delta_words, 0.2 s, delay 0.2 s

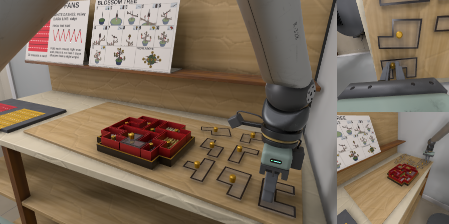R 216 313 383, 0 100 0, 46 0 89, 13. Base. Camera 346, 0 33 94, 100 -1 0

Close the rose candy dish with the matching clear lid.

R left 15 up 23 away 19 cw 12 close 13 B500500500
